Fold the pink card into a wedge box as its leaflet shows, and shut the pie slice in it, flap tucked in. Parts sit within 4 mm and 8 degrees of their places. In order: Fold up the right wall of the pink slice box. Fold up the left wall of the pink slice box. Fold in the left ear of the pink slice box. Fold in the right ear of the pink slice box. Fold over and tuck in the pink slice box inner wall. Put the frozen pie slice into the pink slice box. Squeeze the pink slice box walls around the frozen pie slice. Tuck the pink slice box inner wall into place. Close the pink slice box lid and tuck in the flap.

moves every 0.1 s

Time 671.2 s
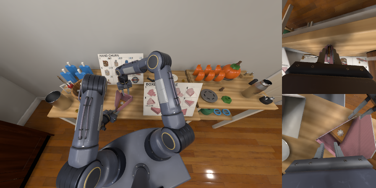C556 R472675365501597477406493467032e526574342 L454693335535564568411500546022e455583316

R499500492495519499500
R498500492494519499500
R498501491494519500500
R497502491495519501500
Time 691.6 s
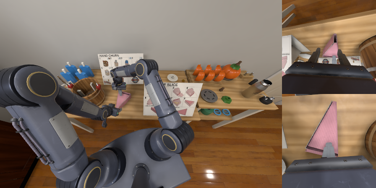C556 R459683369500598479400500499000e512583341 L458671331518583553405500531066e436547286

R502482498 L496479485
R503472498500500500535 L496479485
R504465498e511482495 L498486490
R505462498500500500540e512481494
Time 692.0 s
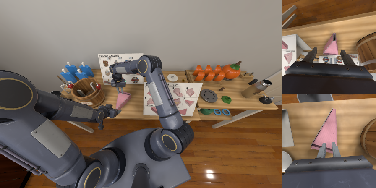C556 R460671369500598479400500499027e515577340 L456665327518583553405500531080e434541276

R506460499500500500537e512480493
R506460498500500500535
R505466497
R504473497
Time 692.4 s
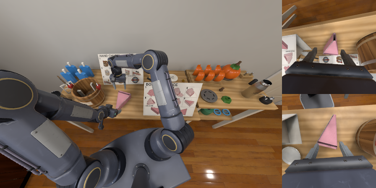C556 R462657368500598480400500499070e519568336 L456665327518583553405500531080e434541276

R502484498
R501494499
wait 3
R501499499
L500499499
R502499500
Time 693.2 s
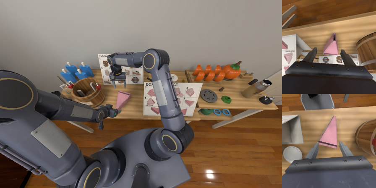C556 R463654368500598479400500499070e520567335 L456665327518583553405500531080e434541275

L500499499
hold
hold
hold
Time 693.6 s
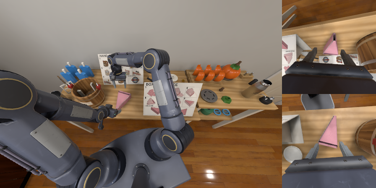C556 R463654368500598479400500499070e520567335 L456665326518583553405500531080e433541275

hold
hold
hold
hold
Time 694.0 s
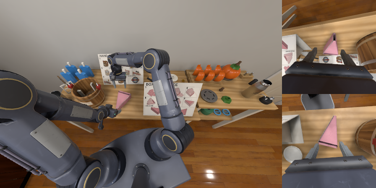C556 R463654368500598479400500499070e520567335 L456665327518583553405500531080e433541275

hold
hold
hold
hold
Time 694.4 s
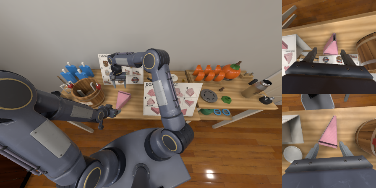C556 R463654368500598479400500499070e520567335 L456665327518583553405500531080e433541275

done
